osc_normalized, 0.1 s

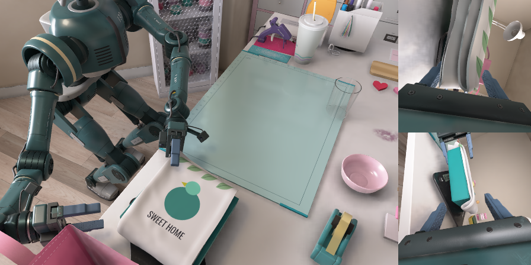R 482 -549 886, 75 64 -13, 18 -1 98, 84. L 569 -352 874, 45 -89 -9, 16 -2 99, 81. Camera 839 -754 1551, -30 60 -74, 89 45 1

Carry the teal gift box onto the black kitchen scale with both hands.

[-0.030, -0.019, 0.023, 0.000, 0.000, 0.000, -0.53, -0.006, -0.002, -0.007, 0.017, -0.018, -0.007, -0.68]
